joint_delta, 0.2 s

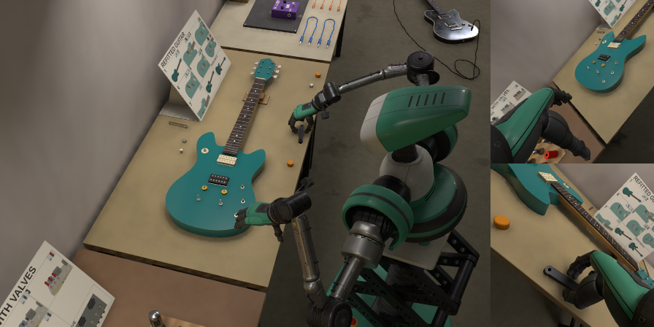R joints 130 67 -125 115 75 -43 30, 551 -222 15, 0 -1 -100, 91 41 -1, 27, tips 15 26 124, 24 68 125, 6 68 125, -10 40 66, -22 39 60. L joints 0 70 73 128 92 -113 20, 337 415 258, 0 0 -100, -100 0 0, 96, tips 15 12 123, 21 -106 124, 4 -106 125, -13 -107 122, -28 -104 102. Torso joints 142. Base. Camera -92 1092 1400, 39 -55 -74, -83 -55 -3

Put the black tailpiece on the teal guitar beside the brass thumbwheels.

R500500500500499500501493t500504500i500496500m500495500r500500499l500500500 B500500500
